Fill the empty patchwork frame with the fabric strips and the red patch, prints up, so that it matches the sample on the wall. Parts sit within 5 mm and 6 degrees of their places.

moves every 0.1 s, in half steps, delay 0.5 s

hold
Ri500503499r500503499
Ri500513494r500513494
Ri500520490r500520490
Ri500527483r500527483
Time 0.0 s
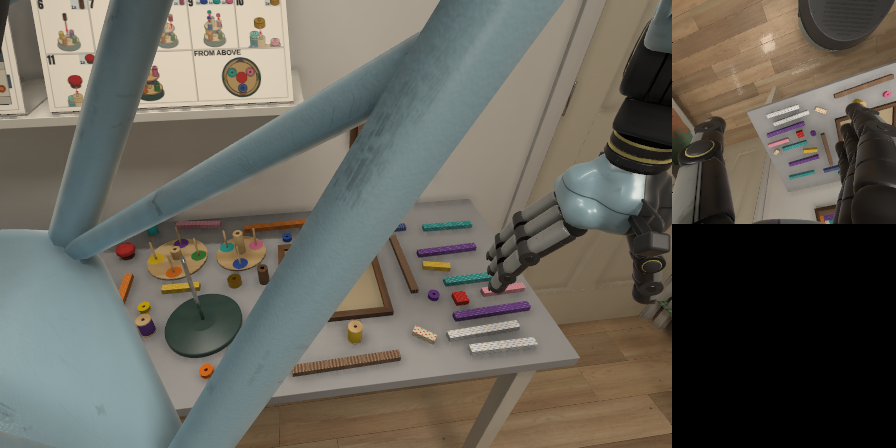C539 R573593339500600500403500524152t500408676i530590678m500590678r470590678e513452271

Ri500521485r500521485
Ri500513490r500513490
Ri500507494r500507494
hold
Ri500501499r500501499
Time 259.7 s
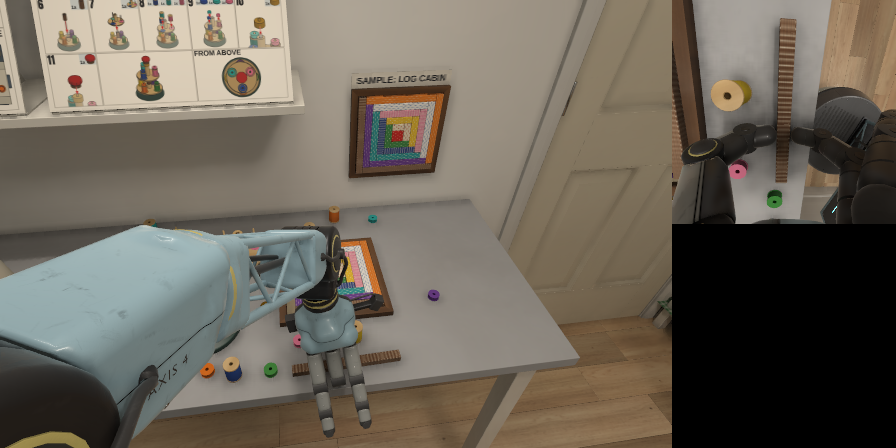C539 R497666350515599496516494402017t500479658i530622659m500519661r470623659e458536259

Rt500504500m500495500
Rt500500499m500497499r500502498
Rt500502497i500499500m500494496r500499500
Rt500505496i500495504m500490494r500495504
Ri500493506r500493506
Rt500507497i500494504m500490495r500494504
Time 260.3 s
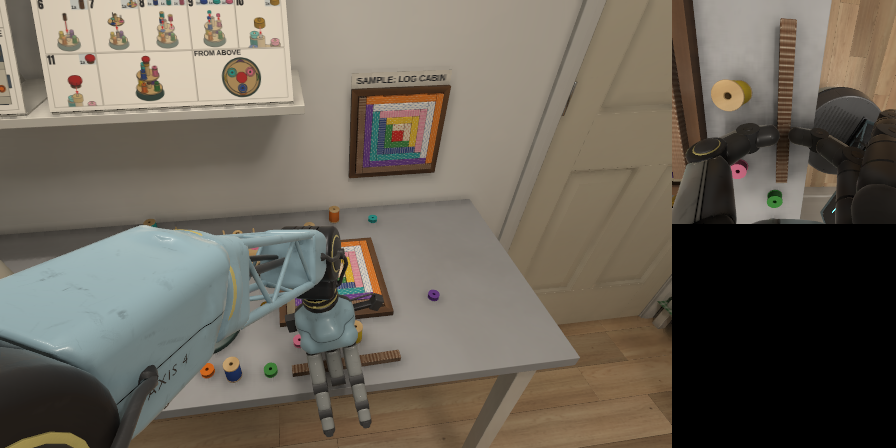C539 R496666350515599496516494402010t500482659i530622660m500515661r470622659e458536259

Ri500496503r500495503
Ri500496503r500496503
Ri500494504r500492505
Ri500497502r500494504
R500496500t500505497m500491495r500498501
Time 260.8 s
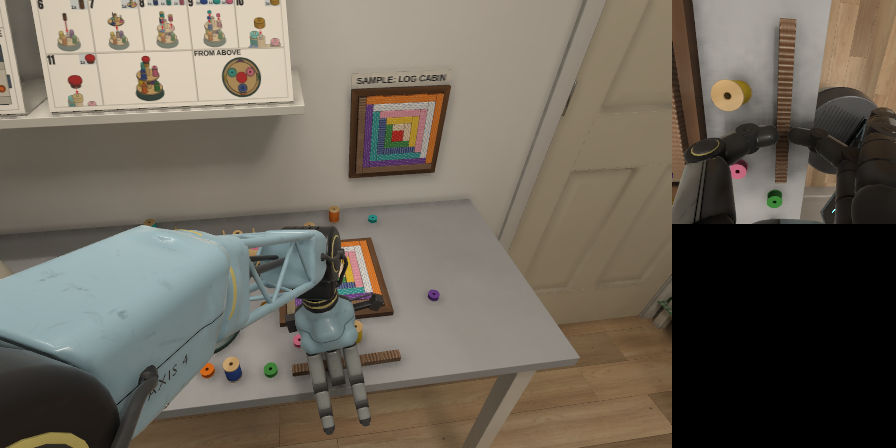C539 R497666350515599496516494402010t500482658i530614666m500515660r470614666e458536259

R500490498t500504498i500499500m500493496r500498501
R500482498t500503498i500499500m500494497
R500476498
R500474500i500498501m500495497
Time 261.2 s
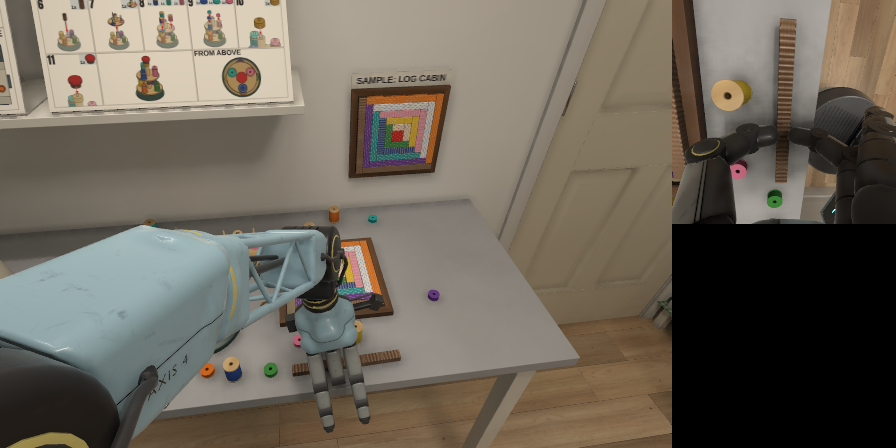C539 R496666350515599496516494402010t500482658i530607671m500515660r470606671e458536259

R500478500r500501499
R500484500t500502499i500499500m500496498r500503498
hold
Ri500502498
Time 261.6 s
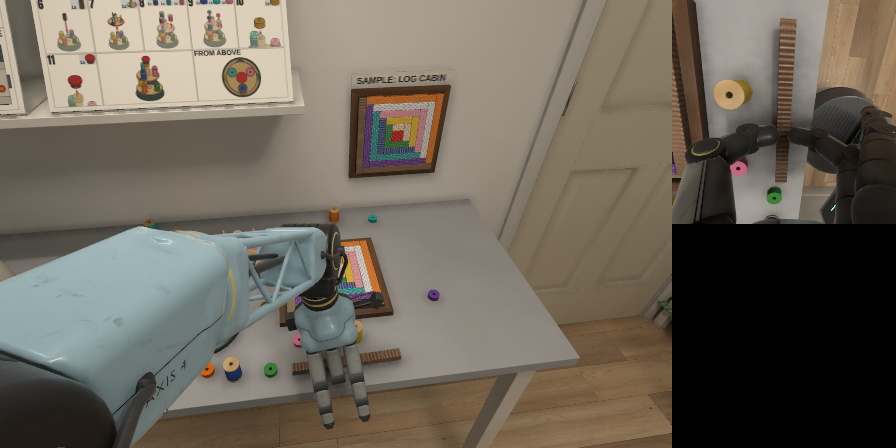C539 R496662350515599496516494402010t500482658i530606671m500515660r470603673e459536256

Ri500503498r500502498
Ri500504498r500502498
R498490504498498502500r500503498
R493472510498494502500i500502499
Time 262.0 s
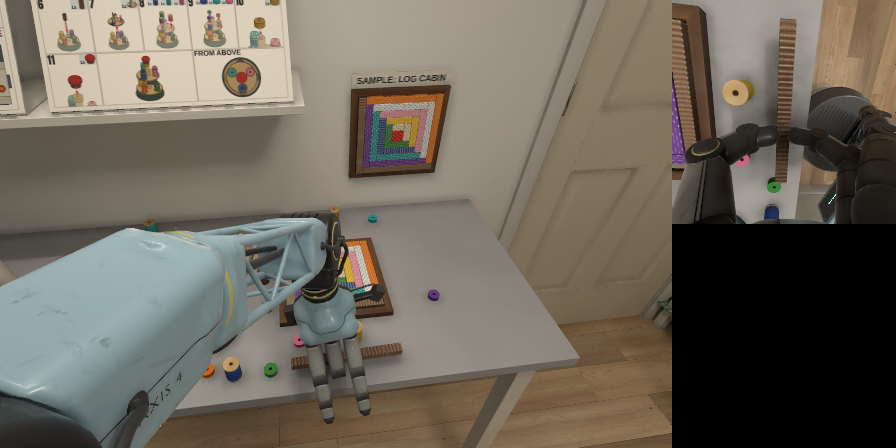C539 R497659350515599496516494402010t500482658i530604672m500515660r470605672e459536254

R487464521500480500500i500501499r500502499
R476468541500462500500i500501499
R467478558498448500500
R460486570498438500500
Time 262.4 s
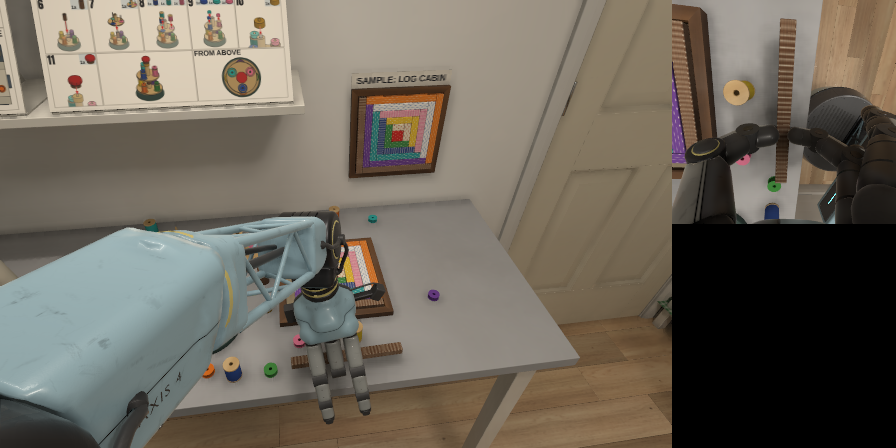C539 R496659350515599496516494402010t500482658i530608669m500515660r470607670e459536254

R460490572500432498500
R458496574502430498500
R456498572502430500500
R458500574502430500500
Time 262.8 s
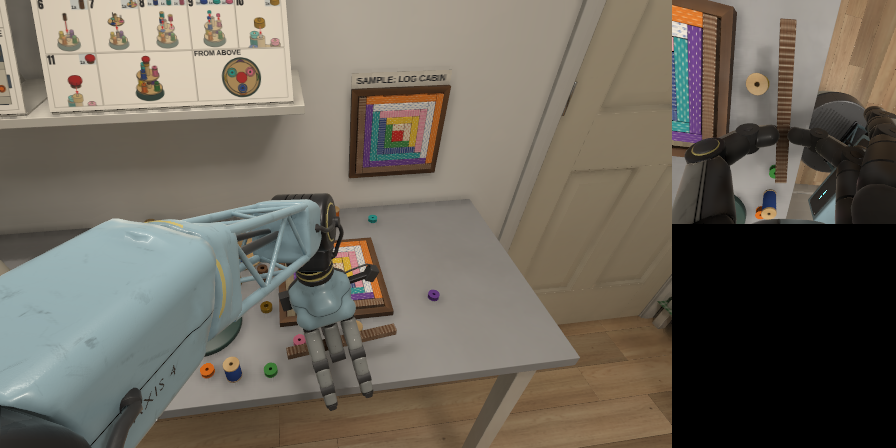C539 R492652357515599498536493407010t500482658i530609668m500515660r470609669e458536256

R458504574502430498500
R458506576502430498500
R460512570502434500500
R464518564502442500500
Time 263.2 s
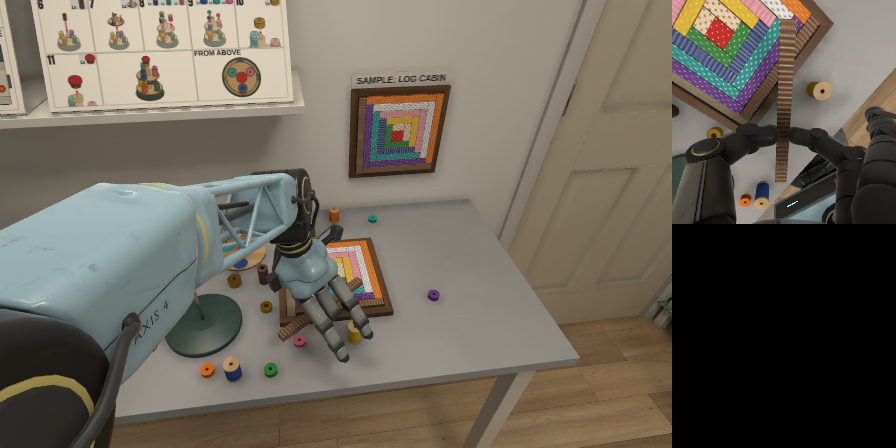C539 R484650373515599505577492437010t500482658i530609668m500515660r470609669e455536265

R475526549502456500500
R484536529502474500500
R493532512502488500500
R500516502
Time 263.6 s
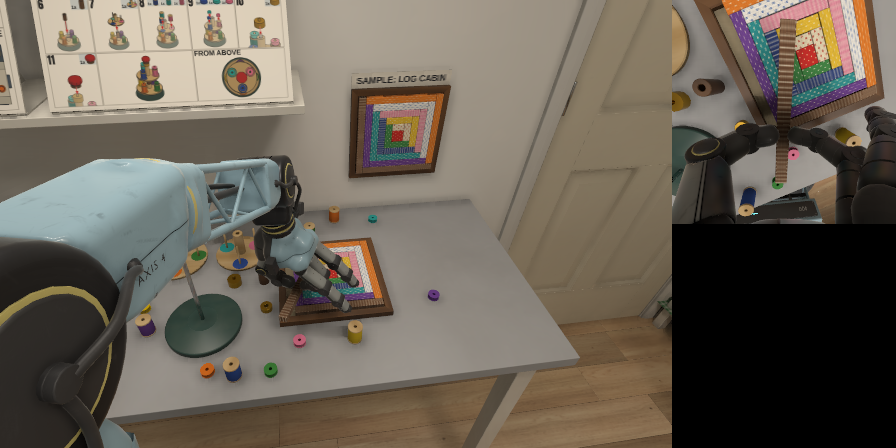C539 R474651389511599512598490484010t500482658i530609668m500515660r470609669e452538276

hold
hold
R500500500
R500504500i500501499m500497498r500501499
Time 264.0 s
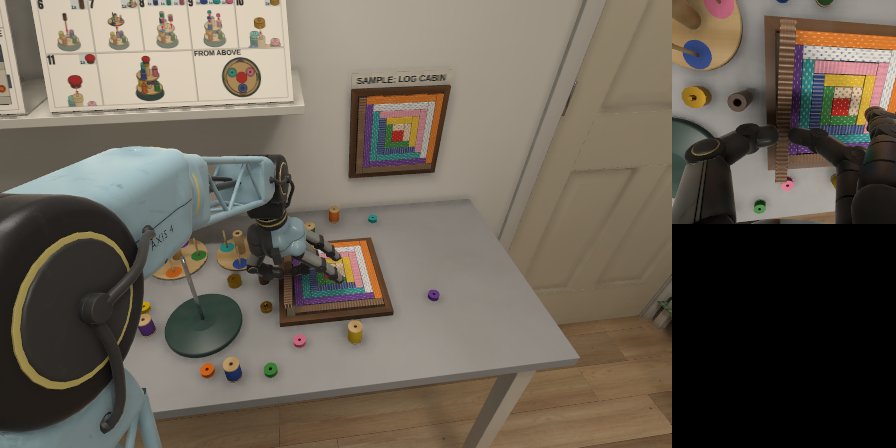C539 R469658398508599515599490513010t500482658i530609668m500515660r470609669e450540284

R500508498502500502500i500502499r500502499
R500512498
R502512498i500502499r500502499
R502510500r500501499
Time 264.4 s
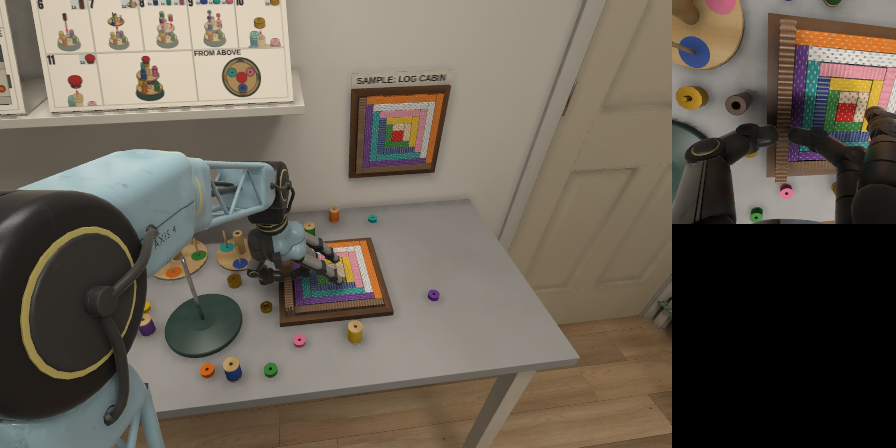C539 R469659398508598516599490513010t500482658i530609668m500515660r470609669e450540284

R504504500i500501499r500501499
R504502500498500500500t500501499r500502499
hold
R502502500496500500500
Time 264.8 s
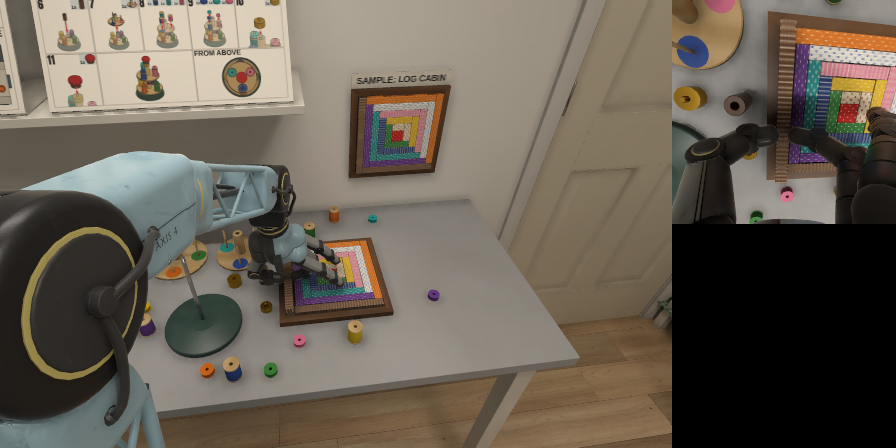C539 R469661398507598516599491513010t500482658i530612667m500515660r470612667e451540284

R502502500494500500500i500501499r500502498e505504510
R500504502
R500502504498502500500
R498502504500500500500t500502499i500501500m500498499r500499500
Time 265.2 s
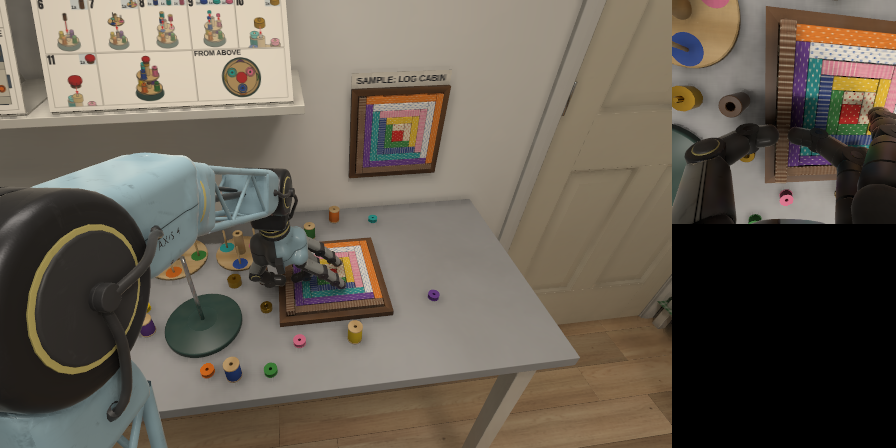C539 R470662398507599515599491513010t500482658i530612666m500515660r470614666e450540285

R500504502504500500500
R500502500506500500500
R500500500506500500500
R500502498
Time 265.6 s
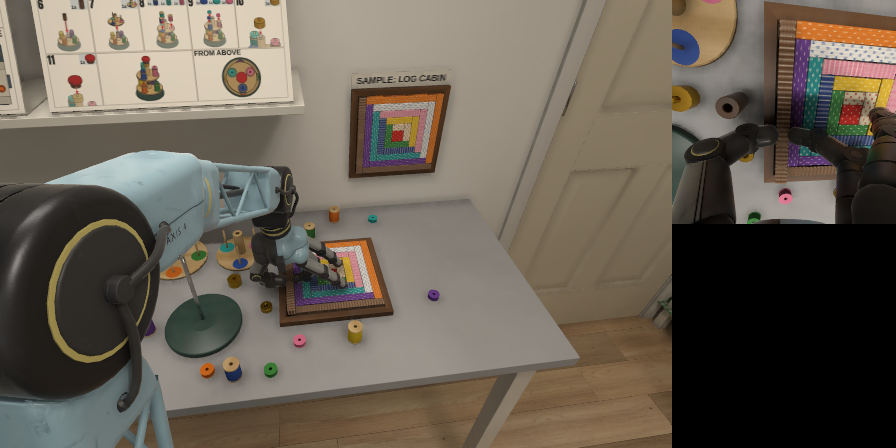C539 R470662398507599513599491513010t500481658i530613665m500515660r470616664e451541287

hold
hold
hold
R502498502
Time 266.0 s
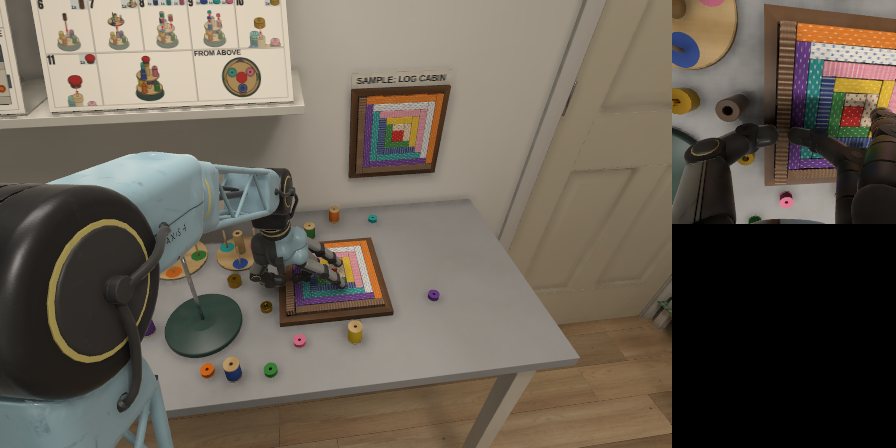C539 R470663399507599515599491513010t500481658i530614665m500515660r470614665e451541286

R502498502500498502500
hold
R502500500
R502502500502500500500
R502504500506500500500
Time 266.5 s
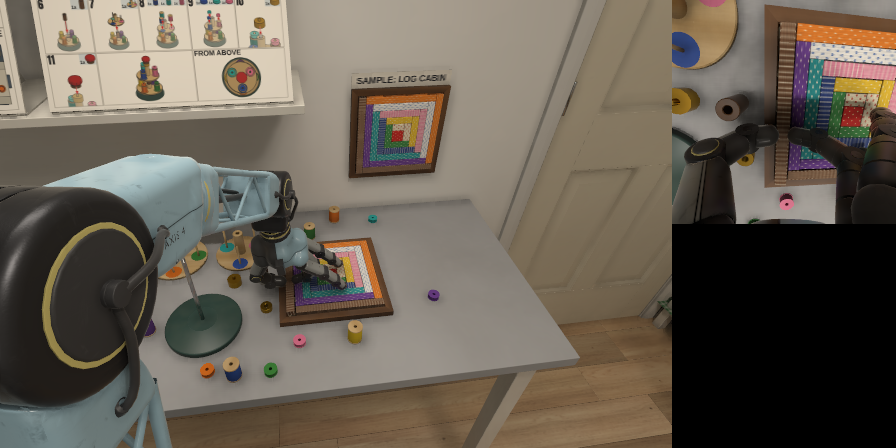C539 R470663399507598516599491513010t500481658i530614665m500515660r470614665e451541286

hold
hold
hold
R500502500t500501500m500499500
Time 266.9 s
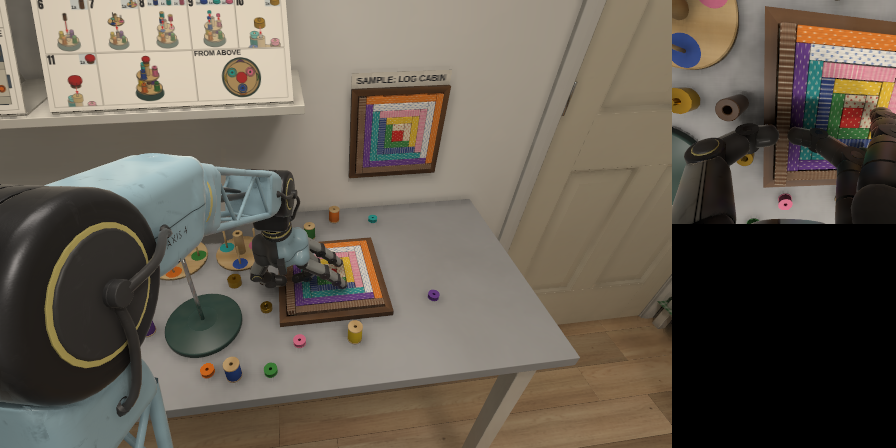C539 R470663399506598517599492514010t500481658i530614665m500515660r470614665e452541286

Rt500499500m500501500
R500498500
R500492498500500502500t500498500m500502500
R500488498t500498500i500502499m500503500r500502499
R500480500i500506495m500503500r500506496
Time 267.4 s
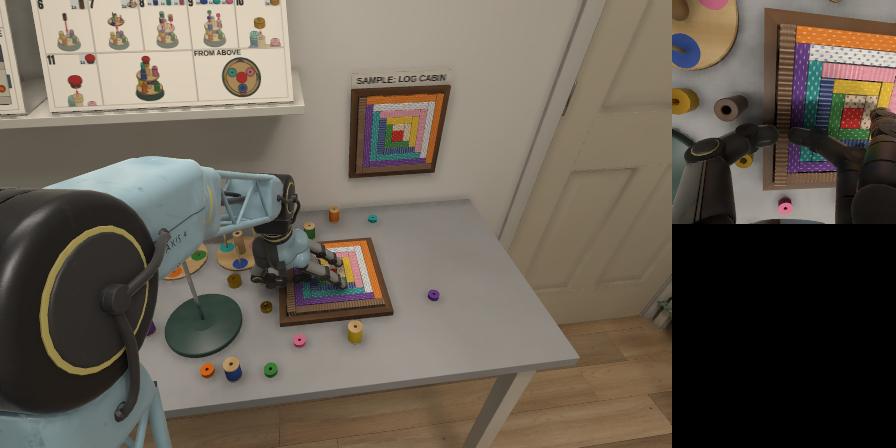C539 R470663399506598519599492514010t500481658i530614665m500515660r470614665e452540285

R498474500i500507494r500507494
R500472500r500506495
R500476500i500503497r500505496
R500486500
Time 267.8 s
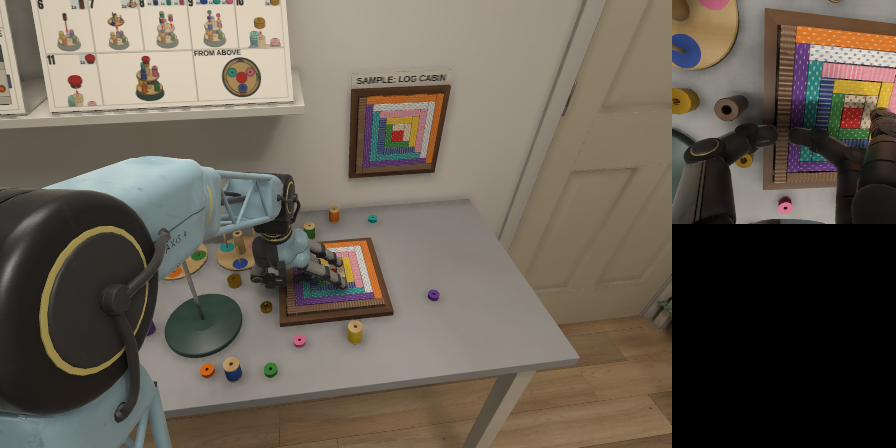C539 R470663399505598519599492514013t500480658i530614665m500516660r470614665e452540284

Ri500504497
hold
Ri500506495
R502496500t500499500i500505496m500502500
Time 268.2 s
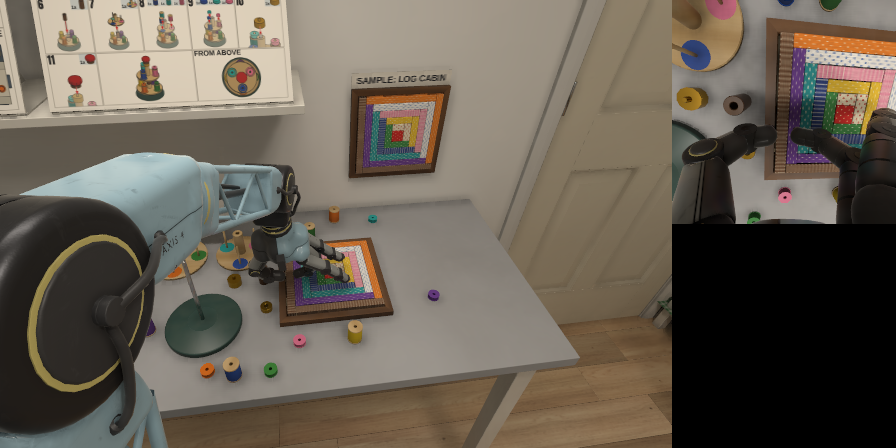C539 R470657399505598519599492514016t500479658i530617664m500518660r470622659e452540282

R502480500t500495500i500505496m500505500
R502458498500500498500t500492500i500504496m500508500
R504430496t500489501m500510500
R508412492498500500500t500491501i500503497m500508500r500501500
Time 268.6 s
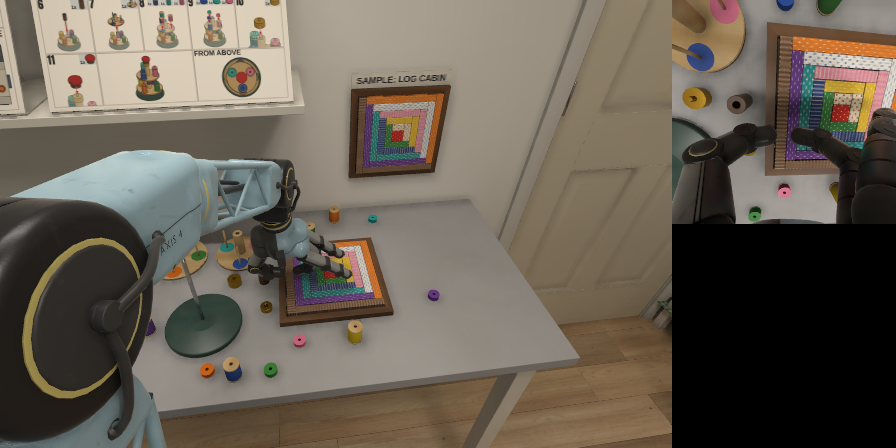C539 R470656399505598519599492514016t500479658i530619662m500518660r470624657e452539281

R519406485492500504500t500494500i500503497m500505500
R531414478488498503500
R546438466482498505500t500499499
R556464457478500507500i500503497
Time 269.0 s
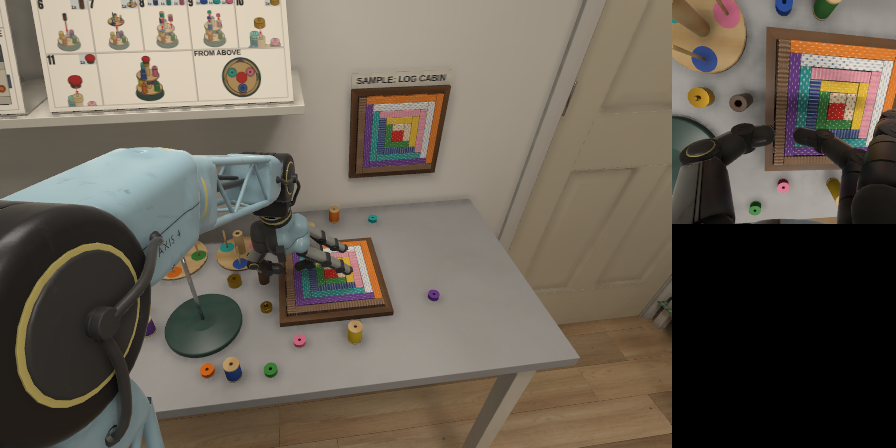C539 R471647398506598519599491514031t500472658i530621660m500526660r470624657e453539278

R552490463480500507500
R540502470486500505500i500503497
R521504483492500502500i500503497
Ri500503497
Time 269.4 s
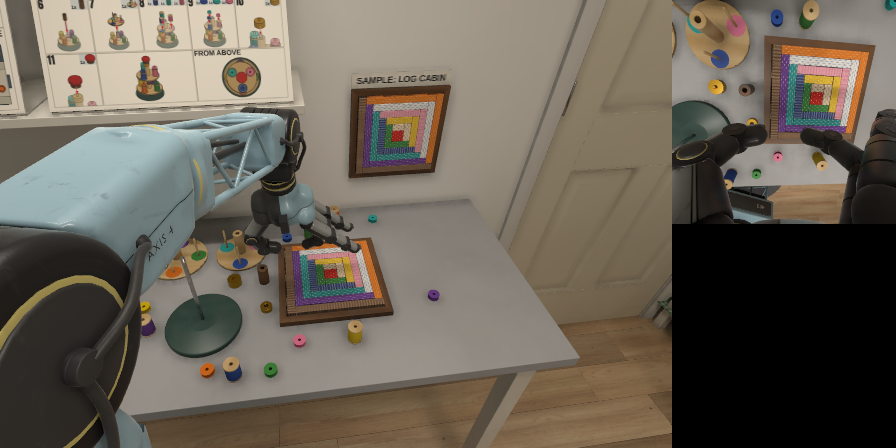C539 R477630393503599511599495515041t500467658i530620661m500531660r470624658e455538273

Ri500506494
hold
hold
hold
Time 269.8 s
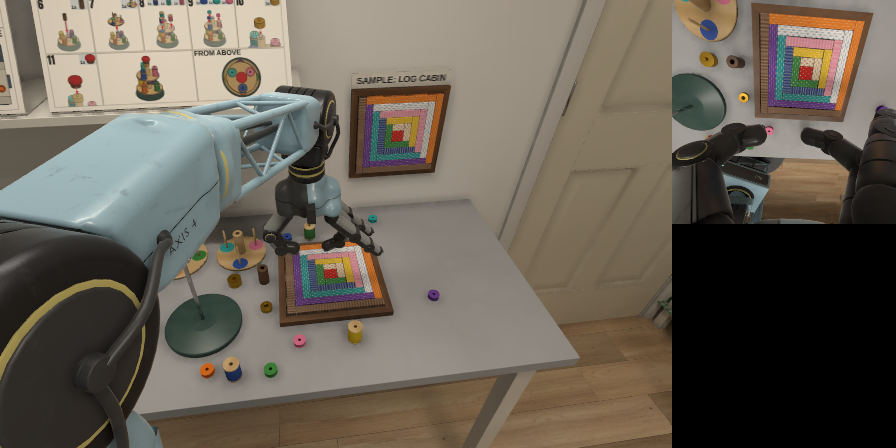C539 R485628387500600501599500515041t500467658i530618662m500531660r470624658e456538275

hold
hold
hold
hold
